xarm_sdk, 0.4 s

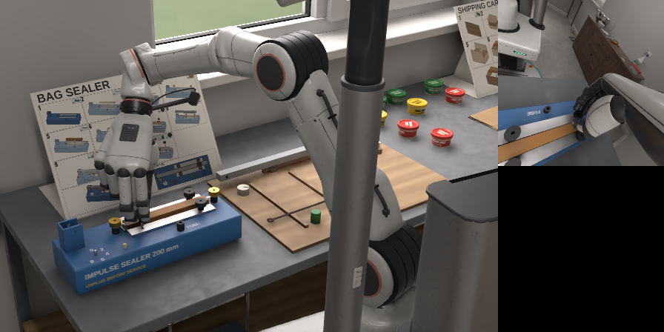R 511 274 114, 0 0 -100, -83 55 0, 14, tips 22 48 176, 34 83 178, 9 83 178, -14 60 80, -31 59 72. Base. Camera -729 631 887, 80 -39 -47, -43 -90 1
arm.set_servo_cartesian([510.9, 274.1, 114.2, 179.7, -0.1, -123.7])
arm.set_gripper_position(85)
arm.move_thumb(21.7, 48.3, 175.8)
arm.move_index(33.9, 83.3, 178.0)
arm.move_middle(9.0, 83.1, 177.6)
arm.move_ring(-14.3, 60.0, 79.7)
arm.move_little(-31.1, 59.2, 72.5)
base.move(0.0, 0.0, 0.0)

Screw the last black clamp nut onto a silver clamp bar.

arm.set_servo_cartesian([509.7, 274.8, 110.8, 180.1, -0.1, -123.6])
arm.set_gripper_position(0)
arm.move_thumb(23.3, 61.5, 171.9)
arm.move_index(32.4, 76.2, 175.6)
arm.move_middle(8.7, 76.7, 175.1)
arm.move_ring(-14.4, 59.7, 79.8)
arm.move_little(-30.3, 58.9, 73.2)
base.move(0.1, 0.1, 0.0)
